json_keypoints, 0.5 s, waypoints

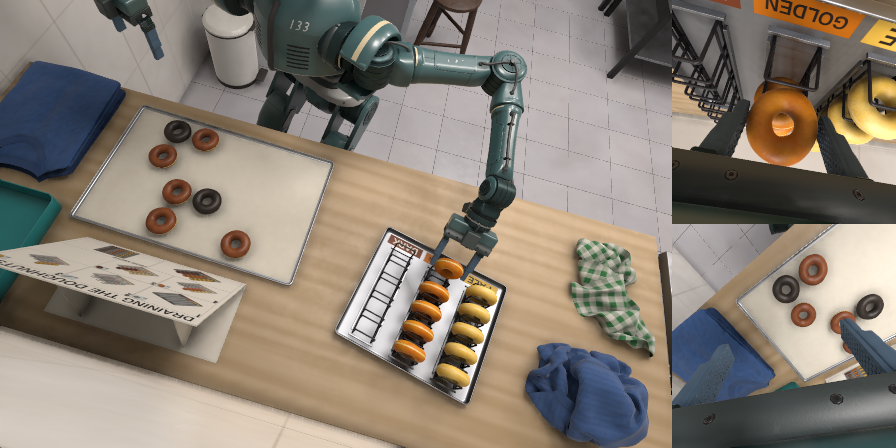R 377 -176 1107, 0 0 -100, 0 100 0, 110. L 256 652 876, 67 12 -73, -19 98 -1, 68. Base. Camera 701 555 1738, -37 -19 -91, -62 78 9
{"right": {"points": [377.4, -175.7, 1226.8, 377.4, -240.6, 1106.8, 377.2, -110.6, 1106.9]}, "left": {"points": [175.6, 637.9, 963.6, 248.2, 695.7, 875.7, 264.5, 609.0, 876.4]}, "base": [0.0, 0.0, 0.000]}

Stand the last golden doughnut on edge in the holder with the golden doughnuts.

{"right": {"points": [376.2, -176.5, 1227.1, 376.4, -241.3, 1107.0, 376.3, -111.3, 1107.3]}, "left": {"points": [178.4, 637.9, 921.7, 249.3, 704.3, 833.4, 269.1, 599.8, 834.7]}, "base": [-0.3, 0.4, 0.000]}
